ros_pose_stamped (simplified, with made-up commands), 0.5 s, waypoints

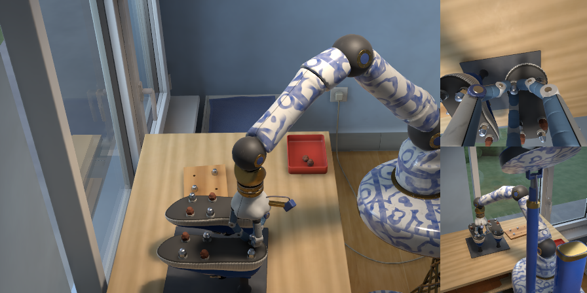R 512 254 172, 0 1 -100, 65 76 1, 12, tips 0 -13 145, 13 7 145, -11 7 145. Base. Camera 473 1354 1278, 7 -80 -60, -100 -5 -6
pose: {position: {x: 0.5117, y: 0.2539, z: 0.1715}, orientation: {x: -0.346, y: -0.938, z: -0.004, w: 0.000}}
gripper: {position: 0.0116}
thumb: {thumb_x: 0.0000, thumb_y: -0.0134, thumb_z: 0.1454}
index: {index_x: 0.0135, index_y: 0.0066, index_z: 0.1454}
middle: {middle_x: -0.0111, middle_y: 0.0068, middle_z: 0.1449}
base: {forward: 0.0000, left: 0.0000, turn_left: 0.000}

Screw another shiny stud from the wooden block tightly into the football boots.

pose: {position: {x: 0.5122, y: 0.2545, z: 0.1727}, orientation: {x: -0.779, y: -0.627, z: -0.002, w: 0.000}}
gripper: {position: 0.0000}
thumb: {thumb_x: 0.0000, thumb_y: 0.0065, thumb_z: 0.1335}
index: {index_x: -0.0121, index_y: -0.0063, index_z: 0.1279}
middle: {middle_x: 0.0112, middle_y: -0.0070, middle_z: 0.1285}
base: {forward: 0.0001, left: 0.0000, turn_left: 0.000}
